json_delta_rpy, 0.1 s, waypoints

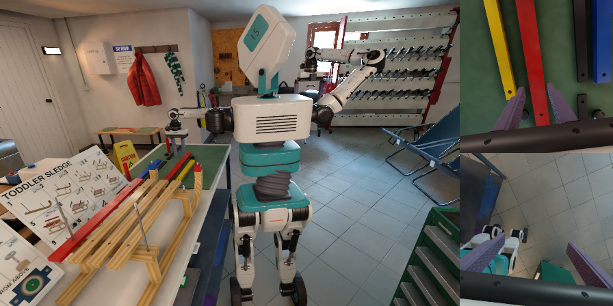R 320 -300 366, 0 0 -100, 0 -100 0, 128. L 377 478 77, 0 0 -100, 25 97 0, 46. Base. Camera -864 254 602, 91 -7 -40, -9 -99 -4

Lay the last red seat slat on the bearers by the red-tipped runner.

{"right": {"position": {"x": 0.5, "y": 0.9, "z": 0.1}}, "left": {"position": {"x": 1.0, "y": 0.6, "z": -42.5}, "rotation": {"roll": -0.2, "pitch": 0.0, "yaw": 0.1}, "grip": 0.37}, "base": {"forward": -0.6, "left": 0.0, "turn_left": 0.0}}
